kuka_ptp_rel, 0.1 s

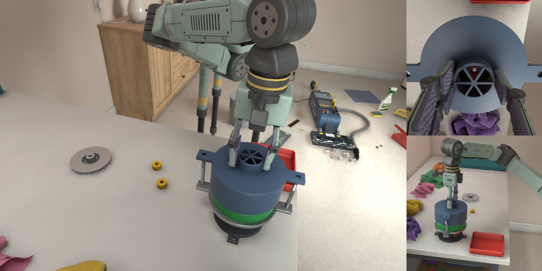R joints 28 117 -81 81 -64 102 57, 736 163 182, 0 0 -100, -3 100 0, 50. Torso joints 513. Base. Camera 1104 176 489, -77 -23 -59, -32 95 4

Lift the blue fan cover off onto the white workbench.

PTP_REL {A1 -0.96, A2 1.32, A3 0.49, A4 -2.85, A5 0.62, A6 1.91, A7 -1.08}
GRIP(40.8)
